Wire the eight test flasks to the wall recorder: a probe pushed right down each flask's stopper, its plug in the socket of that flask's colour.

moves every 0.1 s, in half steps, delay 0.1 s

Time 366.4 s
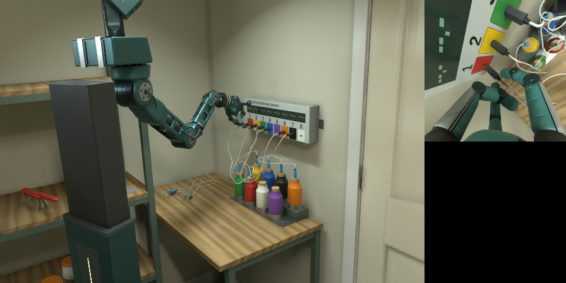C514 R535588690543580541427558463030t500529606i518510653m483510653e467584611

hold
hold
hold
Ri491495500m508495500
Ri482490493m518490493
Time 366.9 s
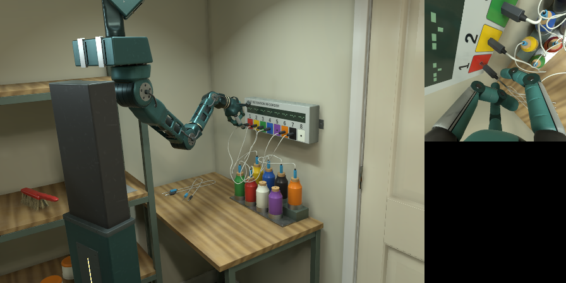C514 R535589690543581541427558463028t500529606i516509653m484509653e467584611

Ri483490493
Ri488493493
Ri482490488m517490489
Ri480489486m519489487
hold
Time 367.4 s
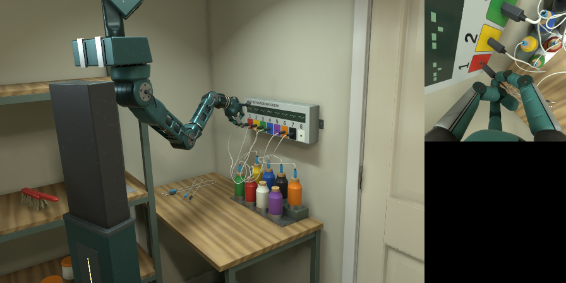C514 R534588690543581541427558463014t500529606i508504651m493504650e467584611

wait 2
R507502505
R514502508
R520500511
R524500514
R528500516
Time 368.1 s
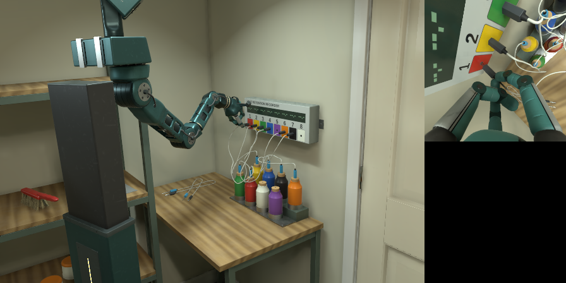C514 R535588691543581540427557463014t500529606i508504651m493504650e468582612

R530502520
R535502521
R533506521
R522504515
hold
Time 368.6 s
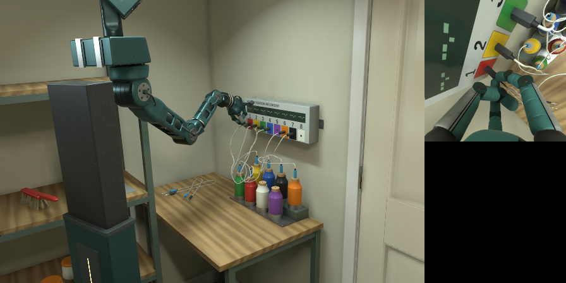C514 R538588693542581540427557462015t500529606i508505651m493504650e470579613

hold
R511504507
R501504502
R501504502
hold
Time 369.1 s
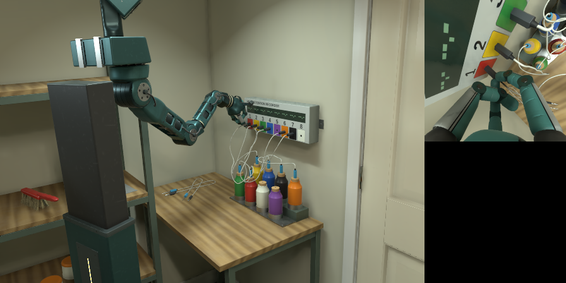C514 R538588692543581540427557463015t500529606i508505651m493504650e469581613

hold
Ri497498496m501499497
R504504502i511506499m489506499
hold
Ri511506498m489506498
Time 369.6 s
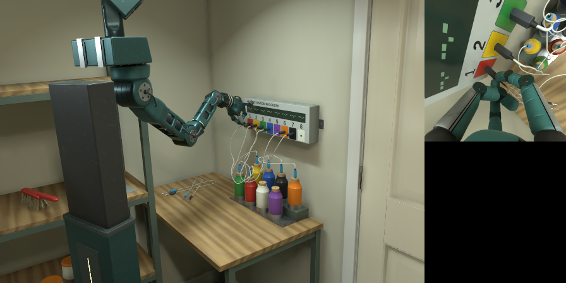C514 R538589693543581541427558463021t500529606i512507649m489507649e469581613

Ri507504501m493504501
Ri502501503m498501503
Ri499499504m501499504
hold
Ri497498501
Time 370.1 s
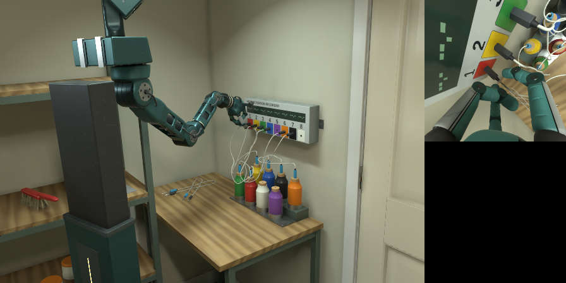C514 R538589693543581541427558463032t500529606i519511652m481511652e469581612

hold
hold
hold
R492486493
R485472486
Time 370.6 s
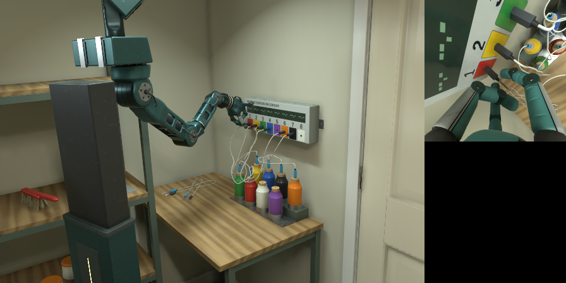C514 R538588692543580541427558463029t500529606i517510652m482510652e469581612

R480462481
R474458475
R452468465
R437482458
R455492470
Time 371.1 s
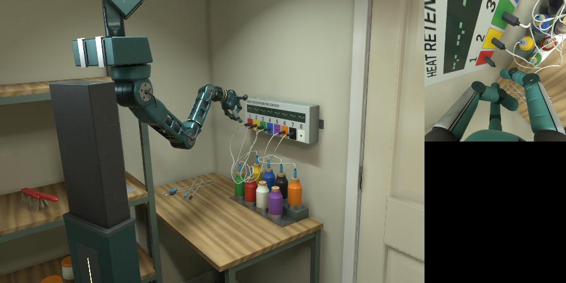C514 R528579684543580541427558463029t500529606i517510652m482510652e465586611

R482498489
hold
hold
hold
hold
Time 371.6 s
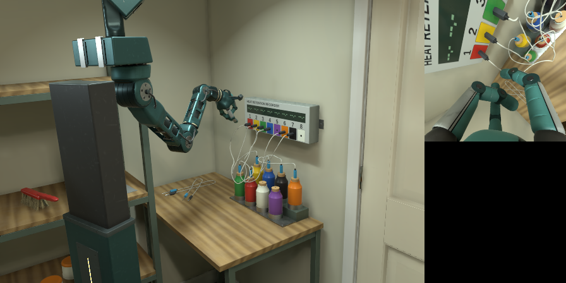C514 R526579683543581541427558463029t500529606i517510652m482510652e464587610

R488510507503504510500
R474522515508508523500
R463534524514512533500
R455544530517514541500
R447554533518518547500
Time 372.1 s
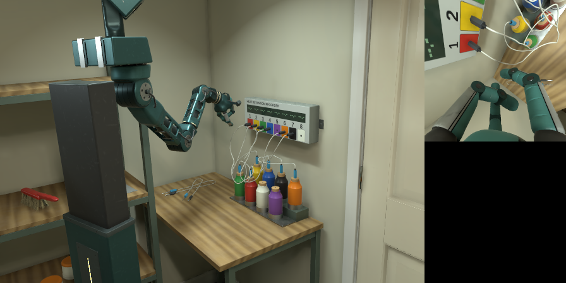C514 R518586688528585546413542474029t500529606i517510652m482510652e462586612

R444556535518524552500
R441560534516528553500
R439560535516528553500
R439560535515530551500
R441560534514532549500
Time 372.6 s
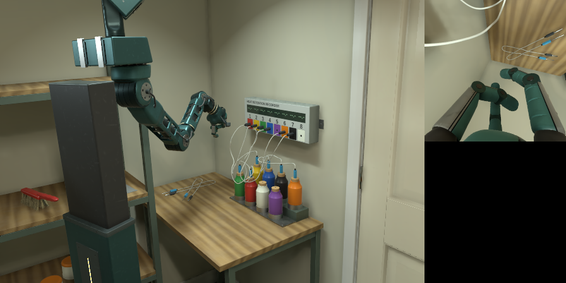C514 R501602698500583556400499502029t500529606i517510652m482510652e459586613

R438560533512534549500
R436558530512536549500
R435556528509538548500
R435556528508540546500
R433554527505542545500
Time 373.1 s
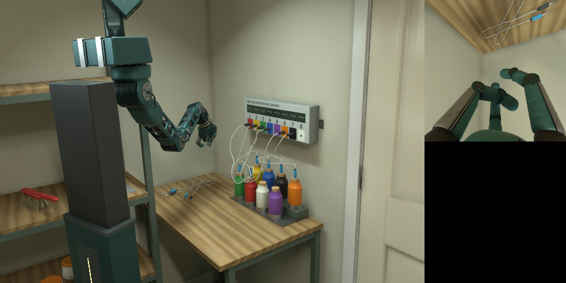C514 R484617706487573567416455532029t500529606i517510652m482510652e455587614

R433552524504540544500
R440542520503536537500
R449536515502532531500
R460526511501526525500
R472518507499518519500
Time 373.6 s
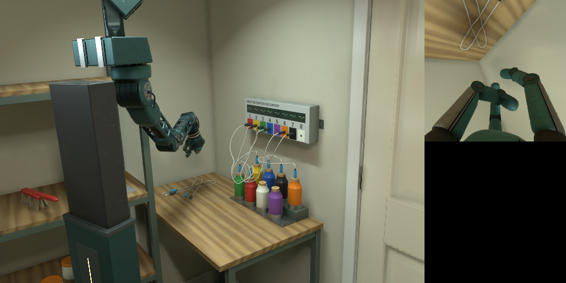C514 R469629712487567573449432552029t500529606i517510652m482510652e450587616

R486508503499510510500
hold
hold
hold
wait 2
R500504500
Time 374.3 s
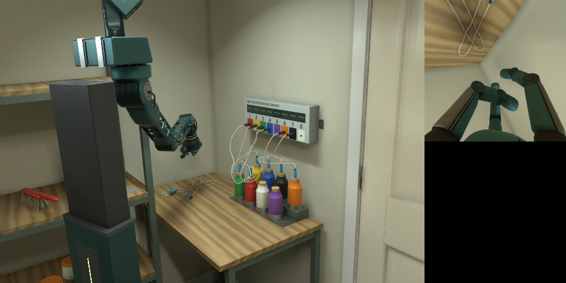C514 R467630712487566574454430555029t500529606i517510652m482510652e449587616

R500516500e499518498
R500532500e499536498
R500546500e499546498
R501552502e499546498
R500554500e499546498
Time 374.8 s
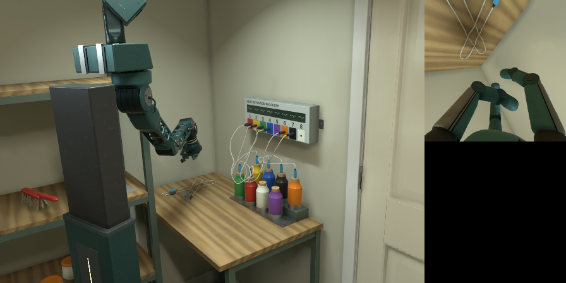C514 R467638712487566574454430555029t500529606i517510652m482510652e449595616

R500548500e499544498
R500542500e499544498
R500534500e500544500
R500522500e500534500
hold
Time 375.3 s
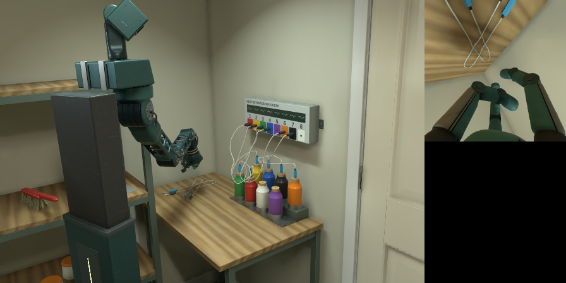C514 R467649712487566574454430555029t500529606i517510652m482510652e449606616

hold
hold
hold
hold
R495512491497508506500
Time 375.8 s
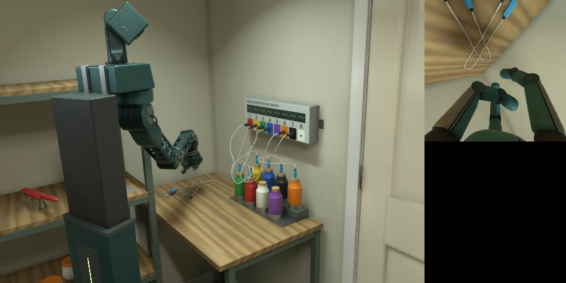C514 R467650712487566574454430555029t500529606i517510652m482510652e449606616

R487526482494518513500
R480538472490530519500
R477546467488536523500
R473556465482542524500
R470558469479546524500
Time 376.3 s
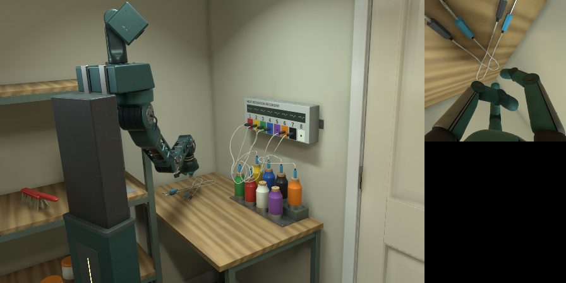C514 R462660705495572569484431571029t500529606i517510652m482510652e447610613

R474552478478544515500
R481544488481538506500
R488536495488524502500
R496532498494510501500
R500520500
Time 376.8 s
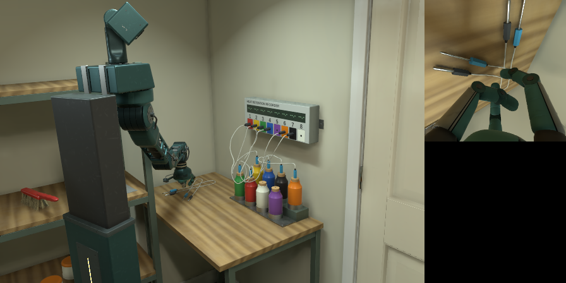C514 R458672701508581558510441580029t500529606i517510652m482510652e444607617

hold
hold
hold
hold
R499510491
R498520485500498500500
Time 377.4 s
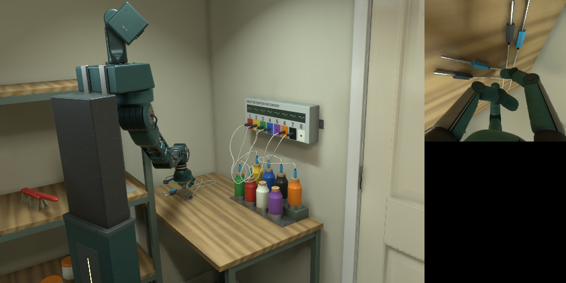C514 R458674701507581558510441580029t500529606i517510652m482510652e444607617

R498524480500496500500
R499522482
R498526485500498500500
R499528489
R499526491
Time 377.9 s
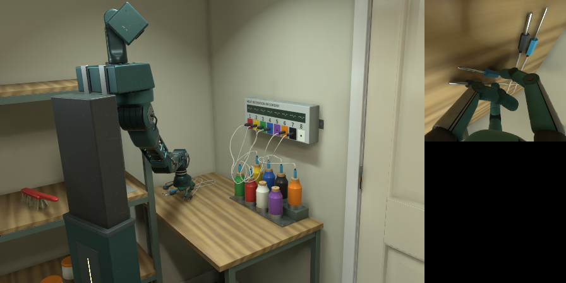C514 R457681697506581558508441581029t500529606i517510652m482510652e444610614

R501518497
hold
hold
hold
Ri491495500m509495500
Ri482490493m517490494
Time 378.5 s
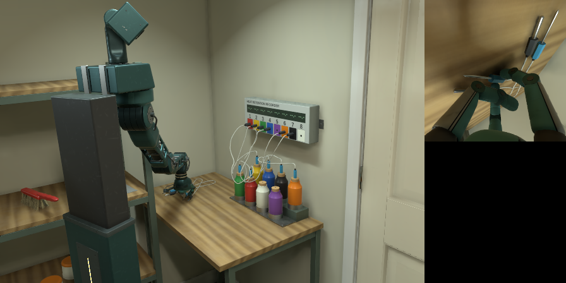C514 R457683696506581558508441580029t500529606i517510652m483510652e444610614

Ri482490492m517490493
Ri479488487m521488487
hold
hold
hold
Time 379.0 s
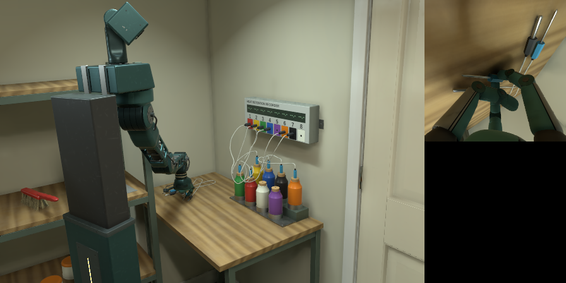C514 R457683696506581559508441580021t500529606i512507653m488507652e444610614

hold
hold
R499484498
R501464497500498500500
R509454492500488500500
R523456480499474503500
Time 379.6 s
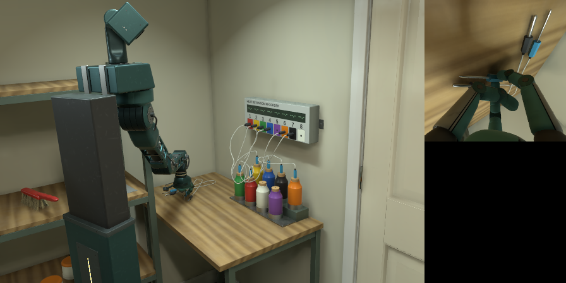C514 R458678696505581559507441581021t500529606i511506652m488507653e444612612

R538466462500464504500
R552476445500458504500
R557488430499456505500
R560492424499458505500
R560496420499460503500
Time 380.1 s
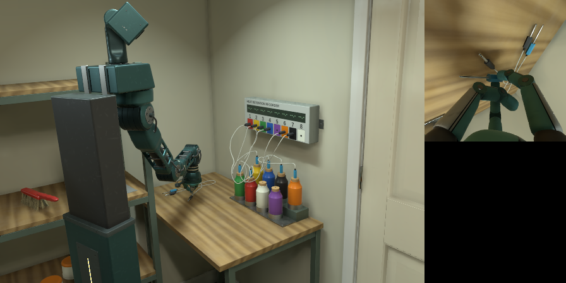C514 R469671682481581556481441579020t500529606i511506652m488507653e453618602

R560498415499462503500
R557502414501464502500
R556502413501466502500
R554504409500466500500
R554504409502466499500
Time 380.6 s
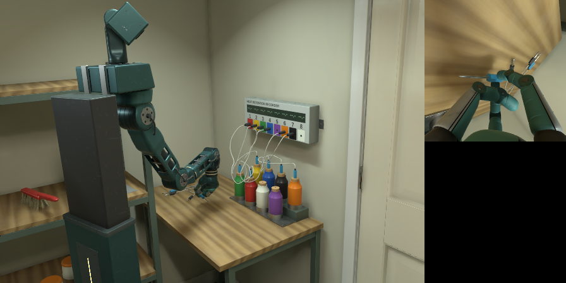C514 R484671659462580547458440568021t500529606i511506652m488507653e460622590

R553506407502466499500
R552506406502466499500
R548510406503464498500
R547514404502464496500
R544518403501466495500
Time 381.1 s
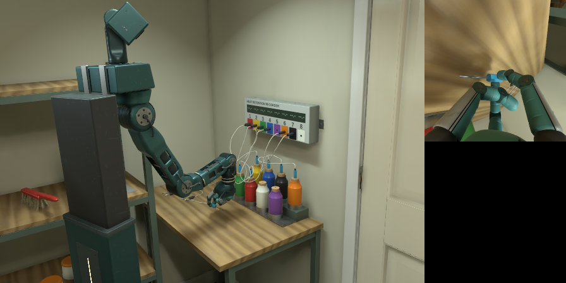C514 R497673633450579535438439549020t500529606i511506652m488507653e464624580

R540522408501466495500
R531526425501472495500
R522528446501478495500
R509530472501488497500
R502530492498496497500
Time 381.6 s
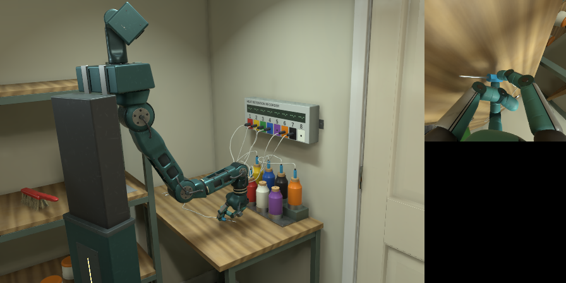C514 R505679613446581523425441531020t500529606i511506652m488507653e465625573

R497520502491500475500
R493506504482500453500
R490502503476502442500
R489504504475502440500
R490506506476500442500
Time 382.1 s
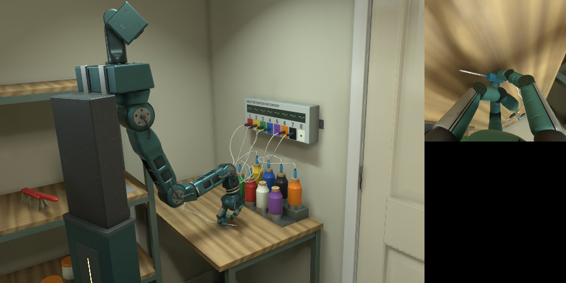C514 R505682612475596511411473537020t500529606i511506652m488507652e451630572

R490508503476500442500
R490510503476500442500
R489510504475500440500
R490512503475502440500
R490514503475502440500
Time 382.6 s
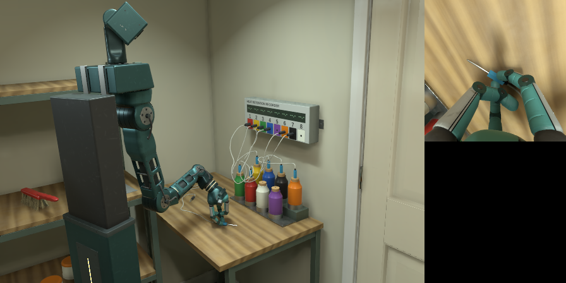C514 R504681613528595489412531536019t500529606i510506652m489506652e440632569

R490514503476500442500
R492516502478498446500
R497514502486500467500
R500510500495500487500
R502496499499500498500
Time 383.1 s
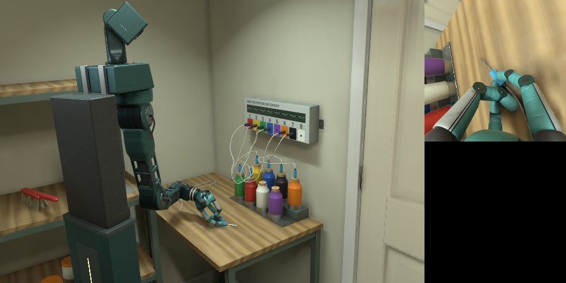C514 R503680613564572474434570528019t500529606i510506652m489506651e438632573

R502484499
R502484499
hold
hold
hold
